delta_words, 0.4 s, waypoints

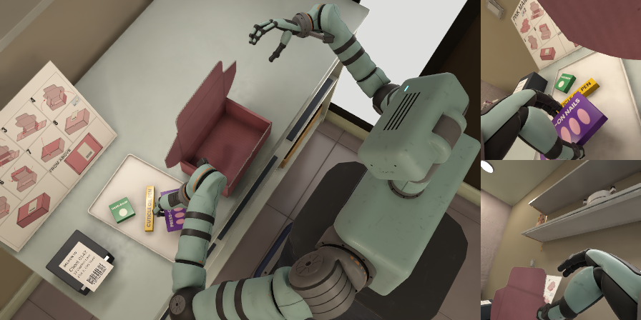R 83 1074 774, -62 38 -69, -68 -70 22, 60, tips 13 3 105, 18 76 106, 4 76 105. L -151 1285 408, 0 100 0, 98 0 20, 53, tips 13 -5 105, 18 -70 105, 3 -70 105. Base. Camera 2162, 2 92 39, 100 -2 0

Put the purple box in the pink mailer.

R right 0 close 1t500500500i500500500m500500500 L right 10 up 44 away 4 cw 21 close 15t501488500i500506500m500505500 B500500500
